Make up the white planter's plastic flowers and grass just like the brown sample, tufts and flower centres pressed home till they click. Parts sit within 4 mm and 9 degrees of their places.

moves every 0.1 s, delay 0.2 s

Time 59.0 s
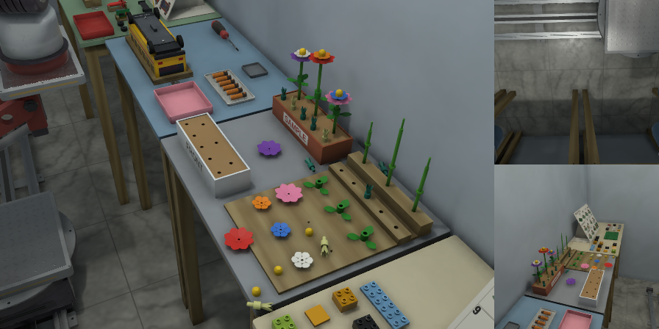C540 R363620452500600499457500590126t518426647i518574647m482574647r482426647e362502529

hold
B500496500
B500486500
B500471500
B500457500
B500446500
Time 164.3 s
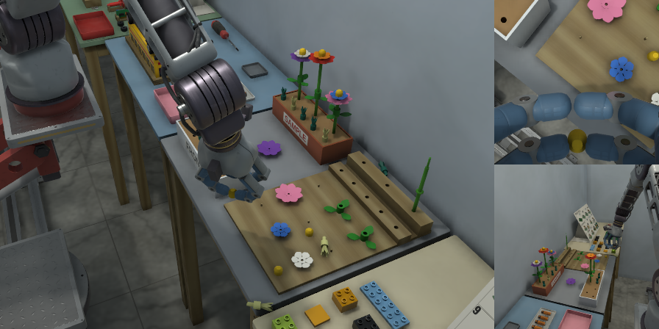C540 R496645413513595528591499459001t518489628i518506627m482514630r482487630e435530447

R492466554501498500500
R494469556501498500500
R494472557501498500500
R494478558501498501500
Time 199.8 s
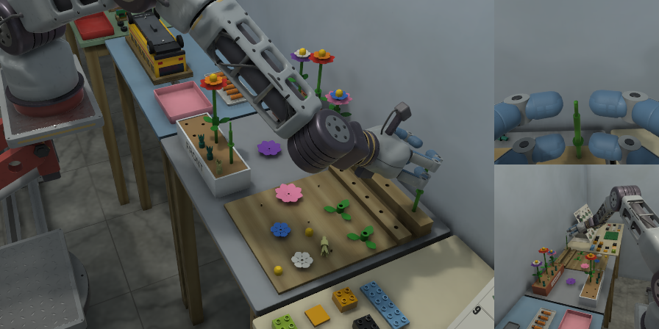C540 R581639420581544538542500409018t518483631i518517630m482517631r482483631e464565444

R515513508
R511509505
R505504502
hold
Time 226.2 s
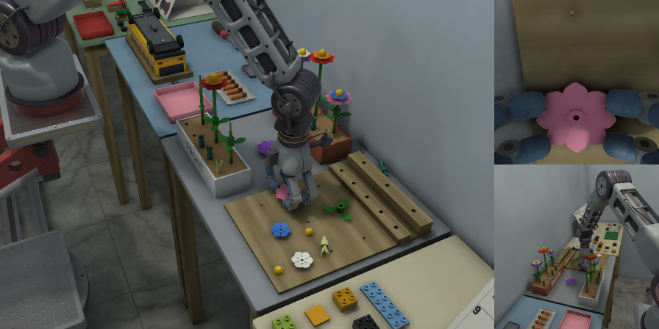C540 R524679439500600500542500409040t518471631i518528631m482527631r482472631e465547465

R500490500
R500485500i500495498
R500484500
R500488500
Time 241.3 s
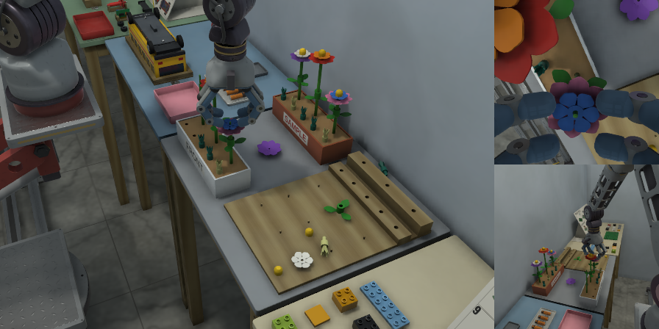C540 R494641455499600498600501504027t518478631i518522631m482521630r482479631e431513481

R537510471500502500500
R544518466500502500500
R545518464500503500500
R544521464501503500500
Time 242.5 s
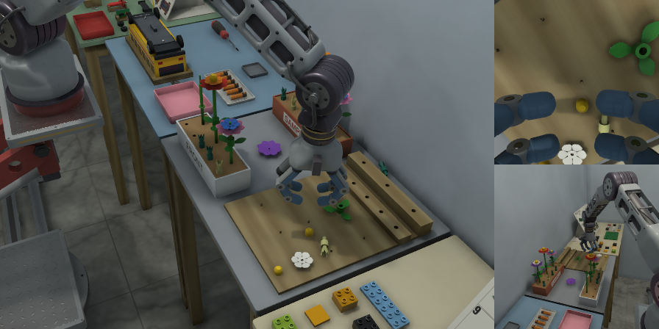C540 R532665418499600501600501492027t518478631i518522631m482521630r482479631e463553455

R500504500
hold
hold
R500507500t500502500i500498500m500499500r500502500
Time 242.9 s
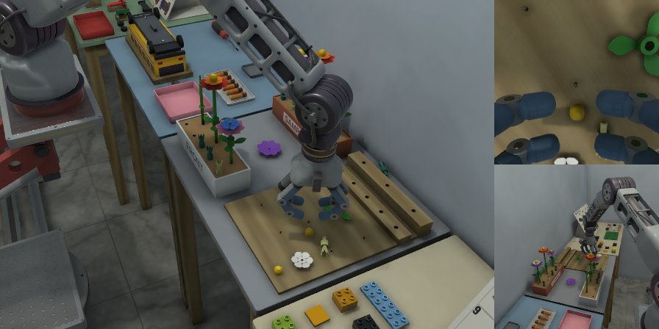C540 R533670417500600501600500491027t518478631i518522631m482521630r482479631e464554455

R500515500t500502499i500497499m500498499r500503499
R500521500t500505498i500492497m500493497r500508497
R500521499t500501500i500498500m500499500r500501500
R500520499t500503499i500495498m500495499r500505498
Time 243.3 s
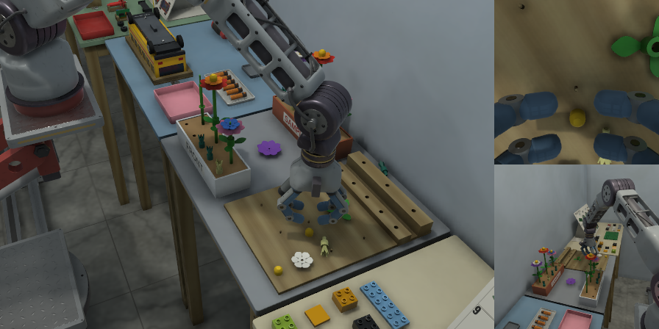C540 R533674417500600501600500491024t518480630i518520630m482520630r482481630e465555454

R500515500t500499501i500503502m500503502r500497502
Ri500503501
R500502500
R500500500
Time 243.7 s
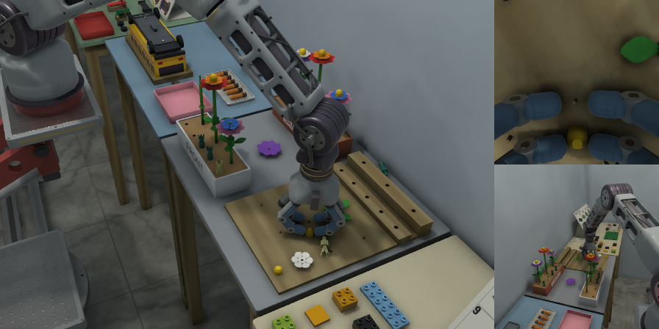C540 R533681417500600501600500491019t518482630i518517630m482517630r482483629e467560453

Rr500499500
Rt500503500i500498500m500498500r500502500
Rt500506500i500495500m500495500r500505500
Rt500505500
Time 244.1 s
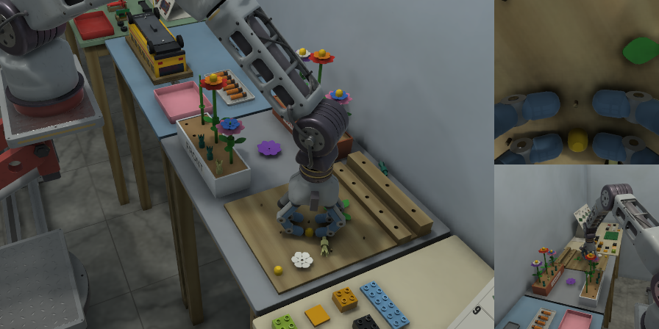C540 R533681417500600501600500491022t518481631i518519630m482520630r482481631e467561453

Rt500504500i500495500m500495500r500505500
Ri500496500m500495500r500504500
Rt500498499i500499499m500499499r500502499
Rt500500498i500497498m500496497r500504497
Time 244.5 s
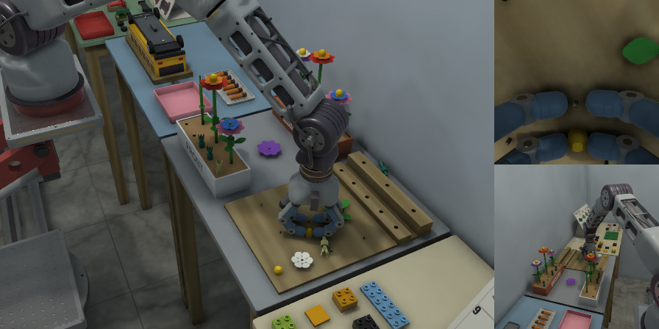C540 R533681417500600501600500491010t518487631i518513630m482514631r482486631e467560453

Rt500502497i500494496m500493495r500507495
Rr500508496
Rm500493497
Rt500501500
hold
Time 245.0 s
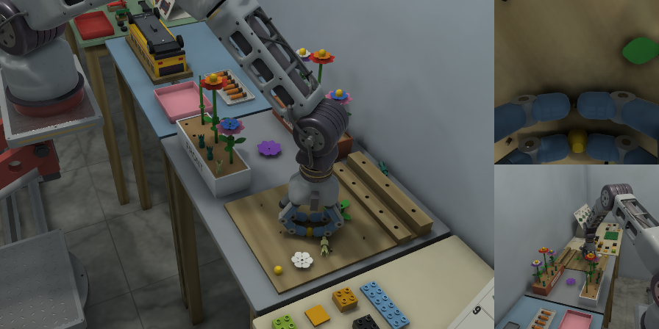C540 R533681417500600501600500491003t518489628i518508627m482514629r482487630e467560453

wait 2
R500499500
R500493500
R500486500
R500483500
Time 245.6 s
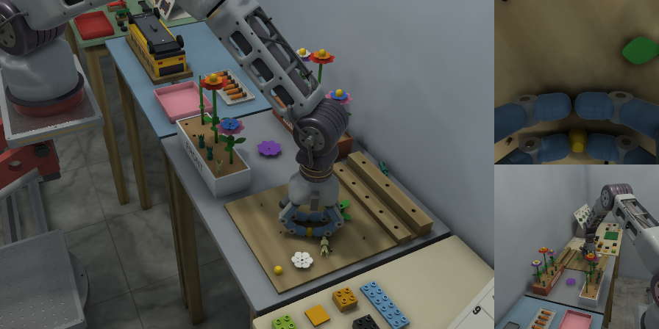C540 R533681417500600501600500491002t518489628i518507627m482514630r482487630e467560453

R500485500
R500491500
R500497500
hold
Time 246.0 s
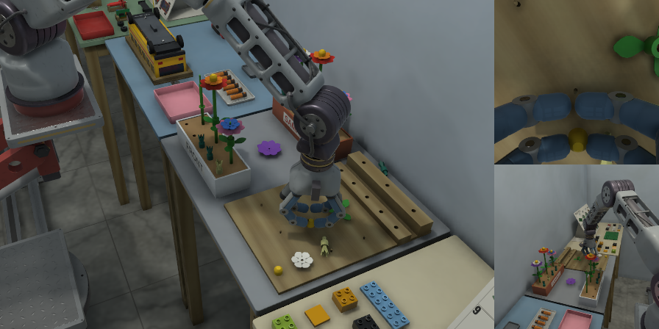C540 R533674417501600501600499491002t518489628i518507627m482514630r482487630e465557454

hold
R500499500500501501500
R497492504500507501500
R494484509500515500500
R490470515500527500500
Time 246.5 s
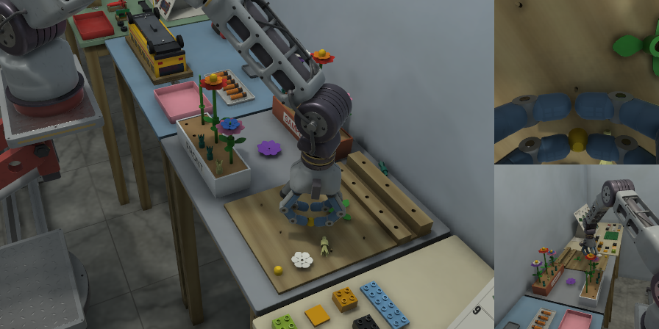C540 R532674417500600501599500489002t518489628i518507627m482514630r482487630e465556454

R485461520500537500500
R478455526500542500500
R472456530500545501500
R468458533501545501500
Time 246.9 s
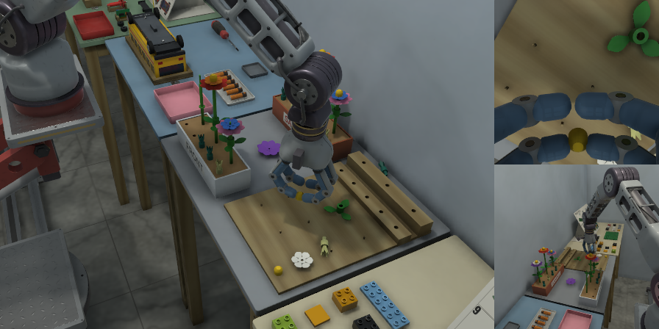C540 R527660424501600500586500449002t518489628i518507627m482514630r482487630e460545459

R465462535501543501500
R462467535500544501500
R461474536500545501500
R463487533501543501500
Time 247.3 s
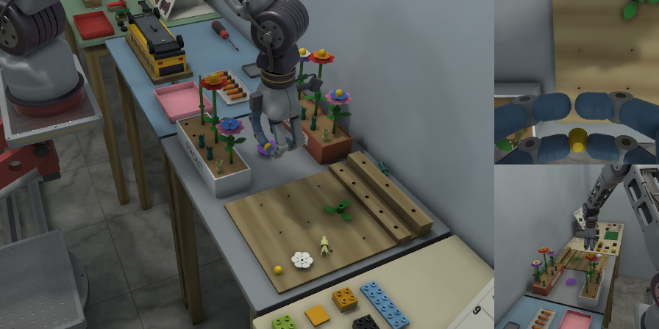C540 R514643438501600500538500407002t518489628i518507627m482514630r482487630e446526470

R467498528501540500500
R475504520500531501500
R483504513500520501500
R493504506500510501500
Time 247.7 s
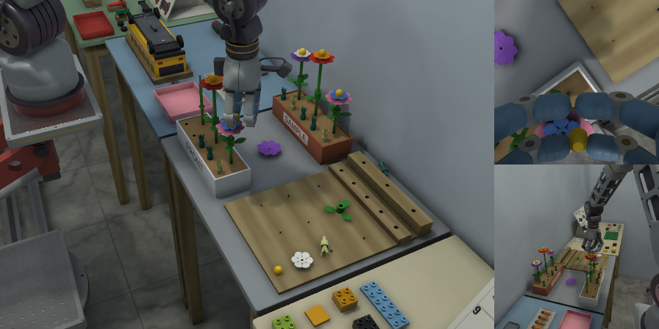C540 R499639452502600500478501402002t518489628i518507627m482514630r482487630e433515479

hold
R500500501
hold
R500500500
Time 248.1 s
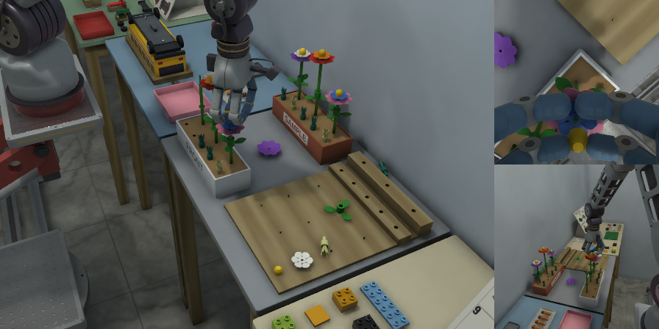C540 R496640454501600500466500406002t518489628i518507627m482514630r482487630e431513481

hold
R502502499
R506506499500500499500
R506508500
R502507501
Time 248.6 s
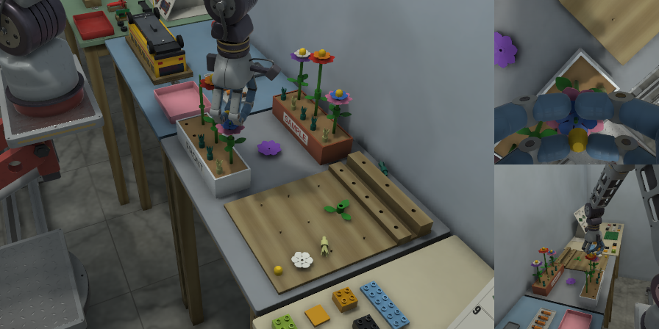C540 R496640454501600500466500406002t518489628i518507627m482514630r482487630e431513481

R499505500
R499505500
R499504500
hold
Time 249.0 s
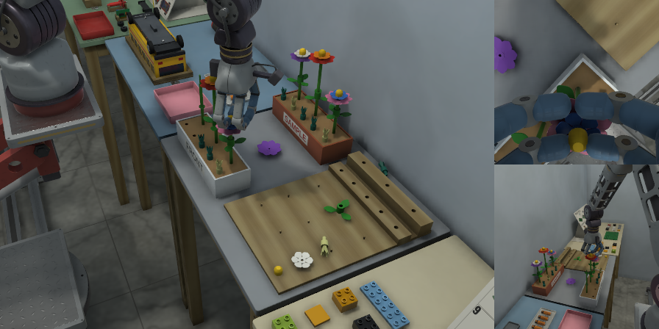C540 R497643454502600500466500406002t518489628i518507627m482514630r482487630e433515480

R500500500
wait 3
Rt500499500i500501501m500494497r500505497
Rt500496502i500506503m500499499r500500499
Rt500492502i500511503m500504500r500494500
Rt500492502i500512503m500506501r500493501
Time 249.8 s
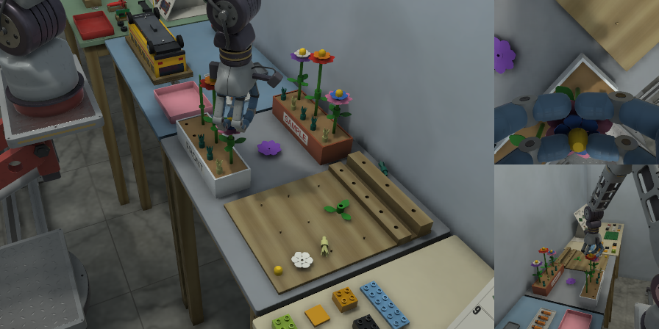C540 R497644454502600500466500406002t518489628i518507627m482514630r482487630e434515480

Rm500507501r500493501
Rm500504501
Rr500498500
hold
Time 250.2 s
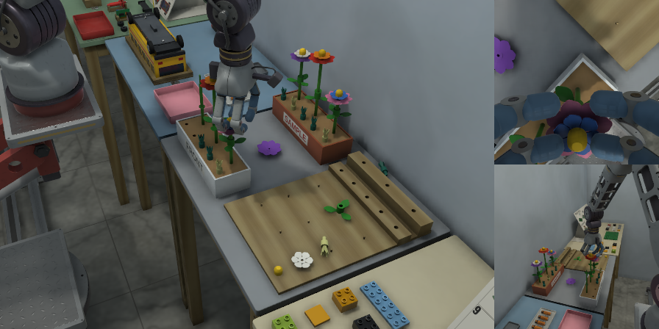C540 R497644454502600500466500406023t518480630i518519630m482520630r482480631e434515480

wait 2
R500492500500500501500t500502500i500499500m500498500r500502500
R500486500501500502500i500498500m500498499r500502499
R500489500t500504499i500495498m500495498r500505498
Rt500499500i500500501m500499500r500501500
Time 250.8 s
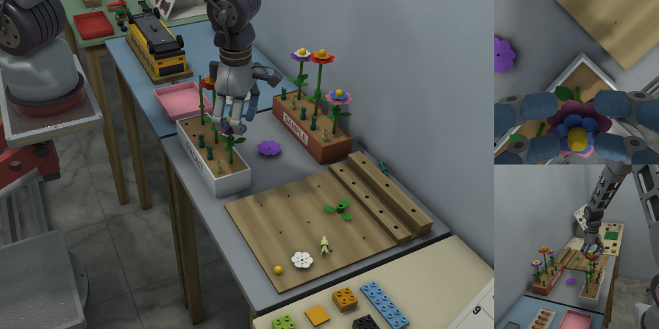C540 R497642454501600500466500406023t518481630i518520630m482520631r482480631e432514480

Rt500501499i500498499m500497499r500503499
R500500500t500499501i500501501m500501501r500499501
Ri500499501m500499501r500501501
Rt500504501i500496501m500496501r500504501
Rt500505500
Ri500495500m500495500r500505500
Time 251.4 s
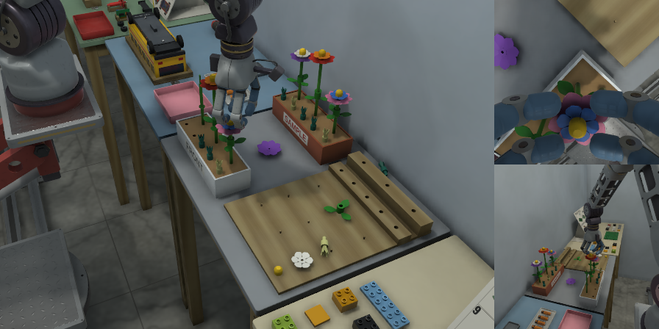C540 R497640454500600501466501406019t518482631i518517631m482517630r482483630e432514480

Rt500504500i500495500m500495500r500505500
Ri500495500m500495500r500505500
Rt500503500i500495500m500495500r500505500
Rt500504500i500495500m500495500r500505500
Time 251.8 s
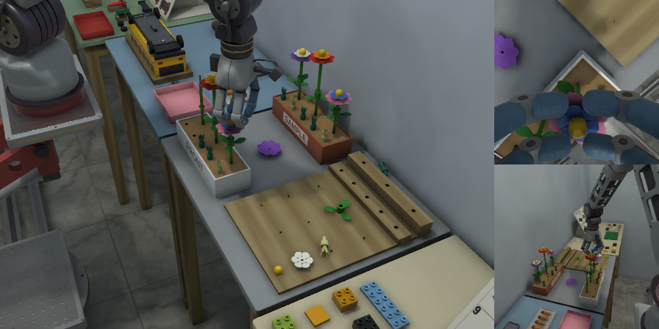C540 R497640454500600501466501406006t518488631i518511631m482511631r482489631e432514480

Rt500504500i500495500m500495500r500505500
Rt500504500r500504500
Rt500504500
R500503500t500504497i500493495m500492495r500508495
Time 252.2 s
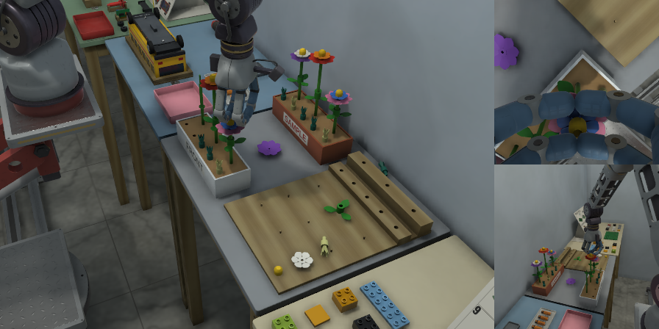C540 R497640454500600501466501406000t518492631i518506632m482507632r482493632e432514480

R500507500t500502498i500495497m500495497r500505497
R499509500m500495497
R499509500m500495498
R499511500
R498512501m500496500
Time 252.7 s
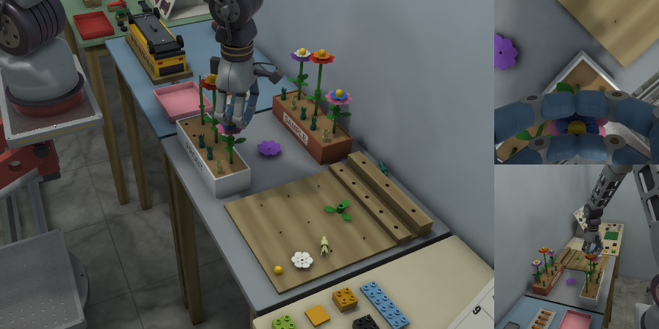C540 R497641454500600501466501406000t518493630i518505631m482506630r482494630e433514480

R498512501m500496500r500504500
hold
Rt500501499m500496501
Ri500497498
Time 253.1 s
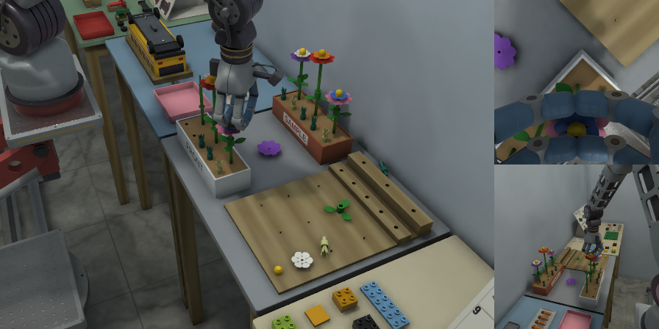C540 R497642454500600501466501406000t518493630i518505631m482506628r482493628e434515480

R499509500
R500505500
R500499500
R500494500m500497501r500504501
R500491500
R501492500
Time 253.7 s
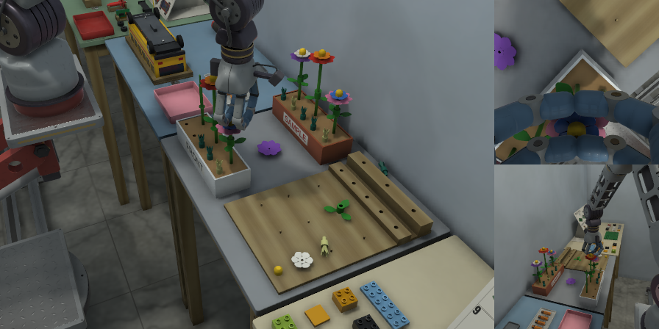C540 R497642454499600501466501406000t518492630i518505631m482506629r482494629e433515480

hold
Rr500503498
hold
Rm500497498
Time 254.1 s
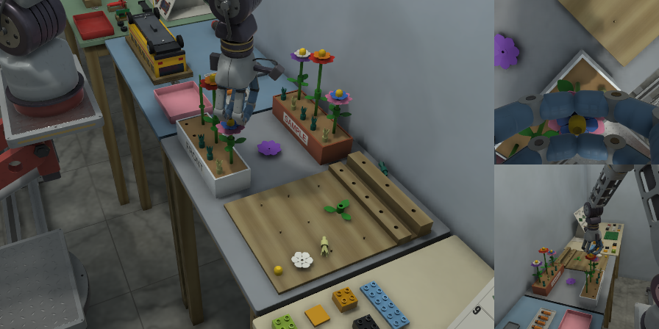C540 R497639454500600501466501406000t518492630i518505631m482506631r482494631e432514480

Rt500501499
R501498499500501500500t500500499i500498498m500498498r500502498
R503492496499502500500t500495500i500505500m500504500r500496500
R509488489499506499500t500489500i500514500m500513500r500487500
R519488477498513497500t500486501i500518501m500517501r500483501
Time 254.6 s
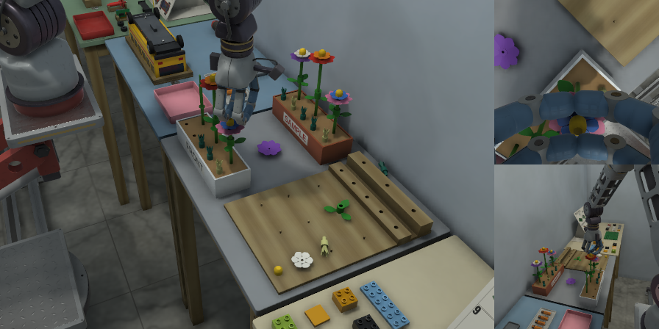C540 R498639454500600501465500406000t518492630i518505630m482506630r482493630e431513480

R530492465497520497500
R536501458495526496500i500507500m500507500r500493500
R538511456494529496500
R537521458494529496500t501500500
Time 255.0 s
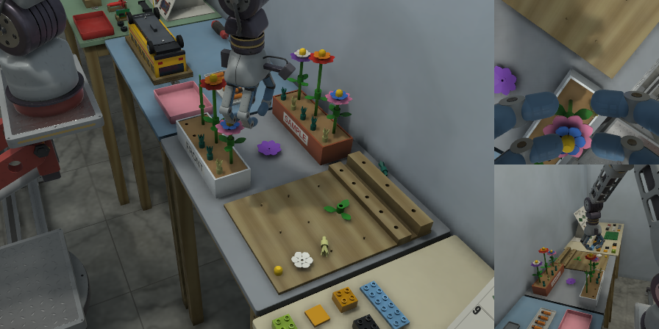C540 R505634445503600498449499414026t518479631i518520631m482521631r482479631e434515477

R535530460494528497500r500501500
R533535462493525498500
R532538463494522499500t500501500m500499500
R531539464494520499500i500499500r500501500
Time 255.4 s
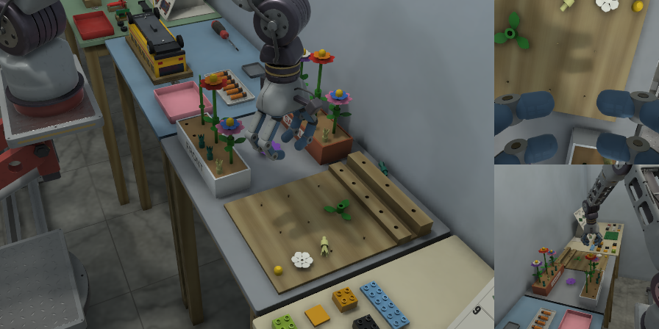C540 R522644424504599487416496446029t519477631i518522631m482523631r482477630e451531466

R529539464495518499500
R526536468496515499500
R522531473496512499500
R516522481497508500500
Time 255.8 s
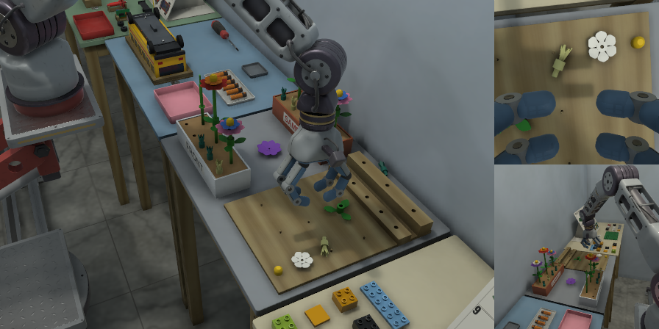C540 R533658411500598480405494469028t519478631i518522630m482522630r482478630e461546460

R510514488498505500500
R504507494
hold
hold
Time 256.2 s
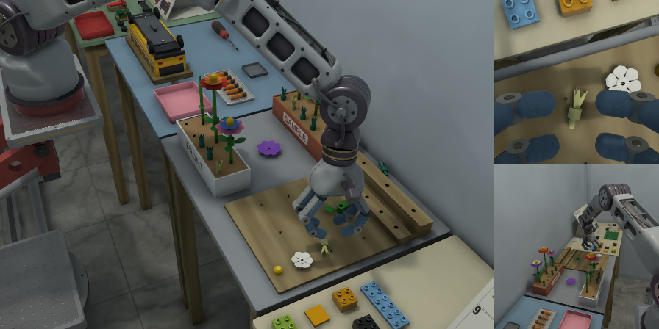C540 R540668401497597477402493483027t519478631i518521630m482522630r482478630e469562455

hold
R500507500
R500515500
R499521499
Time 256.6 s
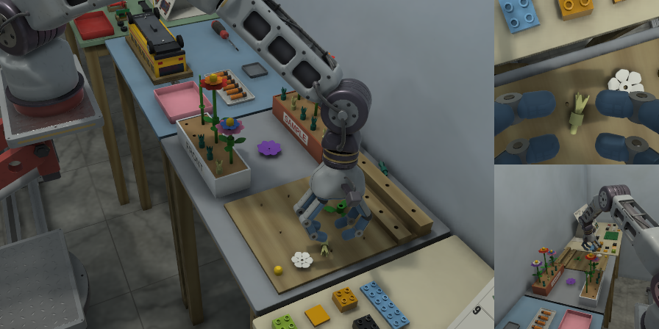C540 R540669401497597476402493483027t519478631i518521630m482522630r482478630e468561455

R499522499
R499520498
R499515498
R499507499
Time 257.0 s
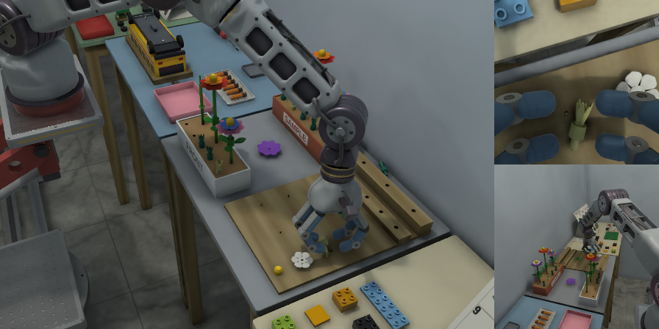C540 R540677401497597477402493483027t519478631i518521630m482522630r482478630e470566454

R500502500
hold
hold
Rt500503499i500497500m500497500r500503500
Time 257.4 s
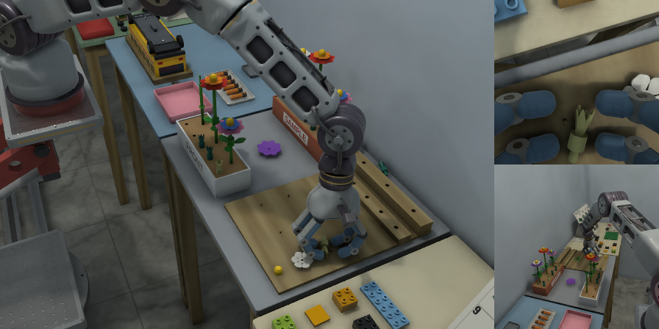C540 R540680401497597476402493483027t519478631i518521630m482522630r482478630e471568453

Rt500507499i500493500m500493500r500507500
Rt500510500i500490500m500490500r500510500
Rt500508500i500495500m500495500r500505500
Rt500501500i500495500m500495500r500505500
Rt500501500m500500499r500500499
